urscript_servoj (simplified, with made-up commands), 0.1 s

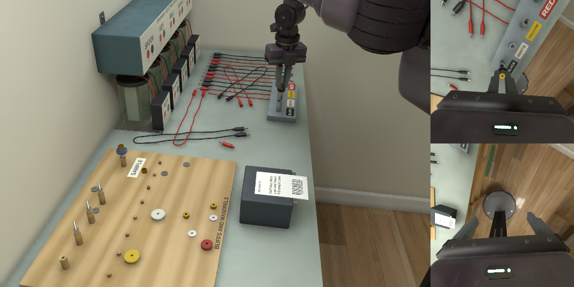R joints 157 23 -123 137 -43 40 -156, 300 -68 323, 0 0 -100, 0 -100 0, 110. L joints 94 19 -113 72 -70 10 138, 563 113 119, 0 -1 -100, -11 -99 1, 12. Torso joints 830. Base. Camera -377 631 635, 78 -25 -58, -30 -95 1
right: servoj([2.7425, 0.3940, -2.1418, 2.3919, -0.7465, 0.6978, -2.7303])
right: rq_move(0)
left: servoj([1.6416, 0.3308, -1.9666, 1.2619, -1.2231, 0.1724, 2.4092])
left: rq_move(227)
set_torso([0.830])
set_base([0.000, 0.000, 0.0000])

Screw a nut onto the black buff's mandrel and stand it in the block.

left: servoj([1.6361, 0.3295, -1.9682, 1.2570, -1.2185, 0.1699, 2.4061])
left: rq_move(255)
set_base([0.000, 0.000, -0.0001])
